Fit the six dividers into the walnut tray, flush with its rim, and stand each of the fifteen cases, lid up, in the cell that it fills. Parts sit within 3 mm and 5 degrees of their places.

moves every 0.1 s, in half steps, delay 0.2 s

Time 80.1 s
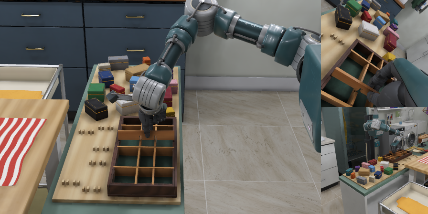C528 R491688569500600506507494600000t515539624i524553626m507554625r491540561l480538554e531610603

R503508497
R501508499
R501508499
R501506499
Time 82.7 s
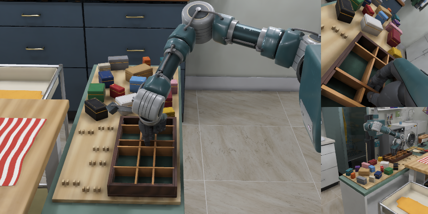C528 R491696569500600507508493599000t515539624i524553626m507554625r491540561l480538554e529615601

hold
R504500499
hold
R504502499
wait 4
R504504499
hold
R501498499
hold
R503500497
hold
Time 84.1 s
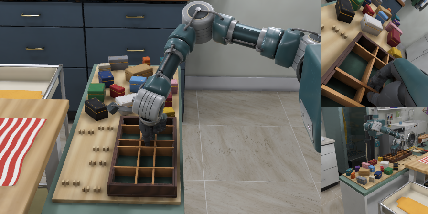C528 R491696569501600507508493599000t515539624i524553626m507554625r491540561l480538554e529615601

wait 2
Rt502518493
R504498499t501509497i499495498m499496498l499500500
Rt500499500i500501500m500501500l500500499
Rl501500500
Rt500499500i500501500m500501500l501500500
R501492499499500501500t500498500i500502500m500502500
R501482499t500497500i500503500m500503500
R501450499t500491500i499510500m500508500r500500502l500500502
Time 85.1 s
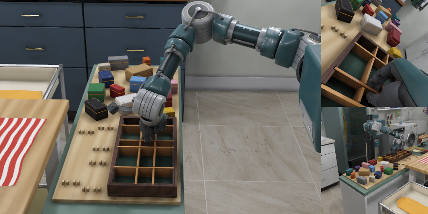C528 R491696569501600507508493599003t515537624i525555626m507556625r491540561l480538554e529615601

R501418499t500493500m500508500e514452508
R503390497m499506500r500500502l500501504e521420501
R506378497i500502499r500500502e528400491
R508374494l500501503e532402487
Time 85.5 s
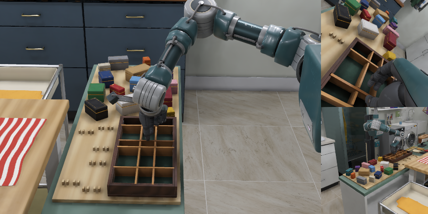C528 R491686569500600506508494599018t515530624i524563626m507563625r491540563l479538556e531609603

R511374491500498500500r499500502e540406486
R515374490499496499500e545408486
R523376486499494499500e551412483
R537386474497492500500e558412476
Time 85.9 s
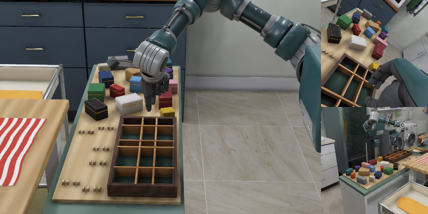C528 R493660568500600505507495600022t515529624i524565625m506566625r490540565l479539559e538588601

R553400460497488500500e559424480
R576434446496484501500e559434480
R590470437494480500500e551448483
R582492443494482497500e534468488
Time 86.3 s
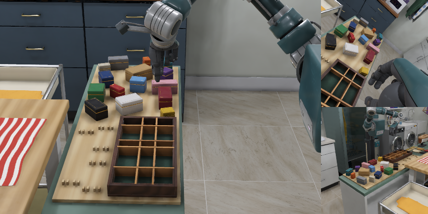C528 R500636563500600503501497600022t515528624i524565625m506566625r490540566l479539560e551570597

R562500457494486497500e517484494
R532502476
hold
hold
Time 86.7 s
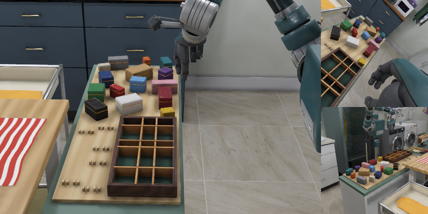C528 R517632551499600500488500599022t515528624i524565625m506566625r490540566l479539560e559562594

hold
hold
B501495500
B503486501
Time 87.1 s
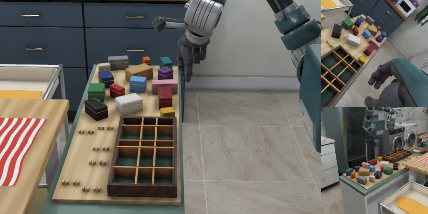C528 R518632550500600499487501599022t515528624i524565625m506566625r490540566l479539560e559561594

B506475501
B508466501
B509458501
B510453502
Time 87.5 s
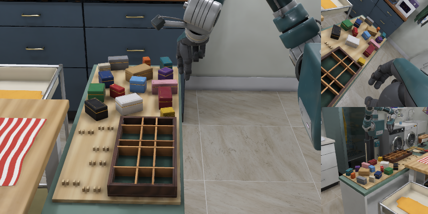C528 R517632554500600499487501599022t515528624i524565625m506566625r490540566l479539560e558561599

B512449503
B512448503
B512448502
B511451502
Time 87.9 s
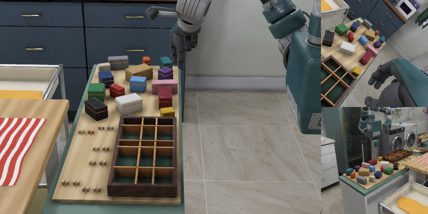C528 R513632574500600499487501599022t515528624i524565625m506566625r490540566l479539560e554561618

B510455502
B509461502
B507469501
B505478501
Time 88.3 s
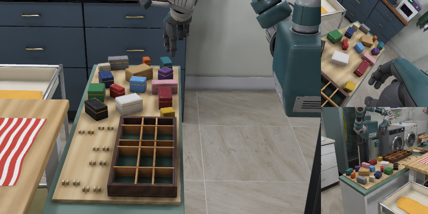C528 R508632595500600499486501599022t515528624i524565625m506566625r490540566l479539560e549561639

B503488500
hold
hold
hold
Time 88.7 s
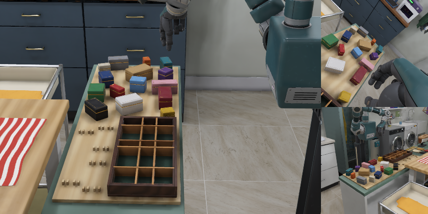C528 R506632605500600499485501599022t515528624i524565625m506566625r490540566l479539560e547561649

hold
hold
hold
hold
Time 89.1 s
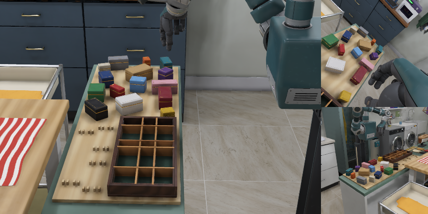C528 R506632605500600499486501599022t515528624i524565625m506566625r490540566l479539560e547561649

hold
R503500542t500497500i500503500m500502500
R503500590500498500500t500492500i500508500m500508500
R505500623t500487500i500513500m500513500
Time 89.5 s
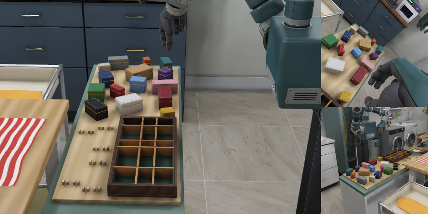C528 R506632605500600499486501599022t515528624i524565625m506566625r490540566l479539560e547561649

R504498630500498500500t500484500i500516500m500516500
R504500630t500482500i500517500m500517500e563546604
R502500629503496500500t500482500i500517500m500517500e567554597
R502498629503496500500t500488500i500511500m500511500e564572594
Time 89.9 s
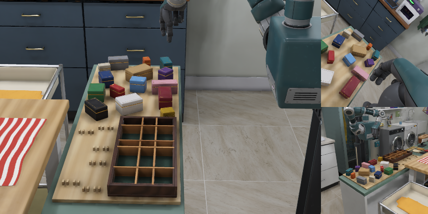C528 R506632629500600498485502599048t515516624i524579625m506579625r490540566l479539560e556568670

R502500632503496500500e557598596
R501502633e552614587
R501506633503498500500
R502514632
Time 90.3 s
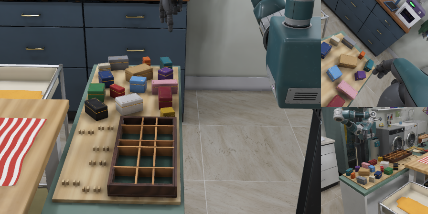C528 R507632657500600498482502598082t515498624i524595625m506595626r490540566l479539560e570583691

R502522629503498503500
R501538624504496501500e543610534
R501554619e540608525
R502574609
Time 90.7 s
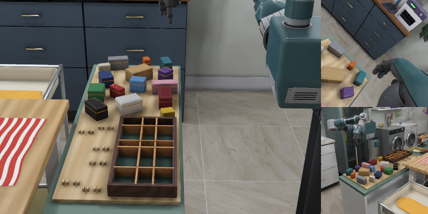C528 R507636686500600498481502598082t515498624i524595625m506595626r490540566l479539560e581605703

R502588595501498501500
R501604576
R502616558
R502624538
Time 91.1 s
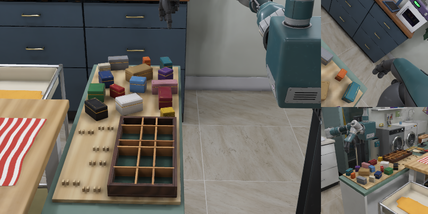C528 R507651709501600499479501598082t515498624i524595625m506595626r490540566l479539560e590624707

R502622524
R502602513e507500501
R503574503e499494501
R503538497
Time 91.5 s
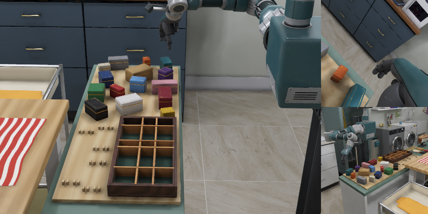C528 R507677719501600499479501598082t515498624i524595625m506595626r490540566l479539560e595631707

hold
R500498497
hold
R501502499t500502500i500497500m500498500
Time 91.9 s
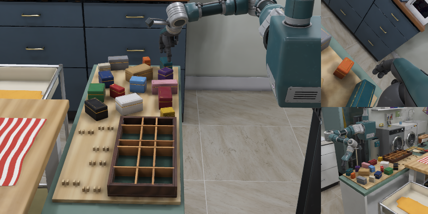C528 R508687720500600500479500598082t515498624i524595625m506595626r490540566l479539560e595630707

R501514496500498500500t500505500i500494500m500495500
R501526493500496500500
R501528490500496500500t500504500i500494500m500495500
R501522493500496500500t500504500i500494500m500495500
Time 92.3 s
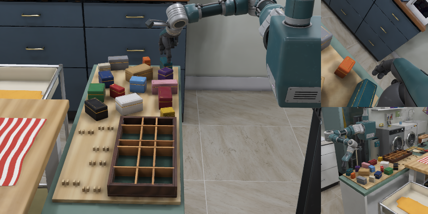C528 R507689719500600500478500598075t515501625i524591625m506592625r490540566l479539560e595630707

R501510496t500504500i500494500m500495500
R503502497t500504500i500495500m500495500
Rt500499500i500499500m500495500
Rm500499500
